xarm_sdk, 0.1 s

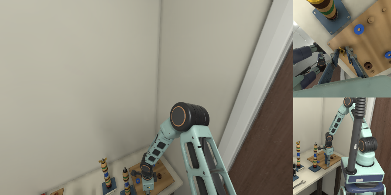R 346 228 22, 1 0 -100, 95 31 1, 29. Base. Camera 10 156 801, 90 21 -38, 22 -97 0
arm.set_servo_cartesian([346.3, 228.1, 21.8, 179.5, 0.1, 108.2])
arm.set_gripper_position(180)
base.move(0.0, 0.0, 0.0)

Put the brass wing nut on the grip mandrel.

arm.set_servo_cartesian([346.3, 228.1, 22.8, 179.5, 0.1, 108.2])
arm.set_gripper_position(69)
base.move(-0.1, -0.2, 0.0)
